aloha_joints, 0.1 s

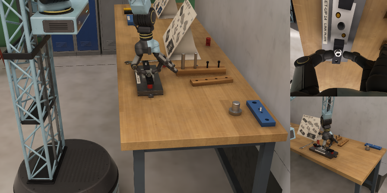R joints 50 49 38 135 86 -26 -122, 498 -111 77, 7 0 -100, 98 20 7, 23, tips 0 -25 158, 30 125 157, 0 22 160, -30 122 159. Torso joints 677. Base. Camera 517 -1674 775, -2 88 -47, 100 2 -1
[0.871, 0.858, 0.671, 2.364, 1.509, -0.458, -2.132, 0.15, 0.000, -0.025, 0.158, 0.030, 0.125, 0.157, 0.000, 0.022, 0.160, -0.030, 0.122, 0.159, 0.677, 0.000, 0.000, 0.000]

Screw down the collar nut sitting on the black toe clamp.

[0.875, 0.854, 0.662, 2.357, 1.566, -0.431, -2.495, 0.15, 0.000, -0.025, 0.158, 0.030, 0.124, 0.157, 0.000, 0.022, 0.160, -0.030, 0.125, 0.157, 0.677, 0.000, 0.000, 0.000]
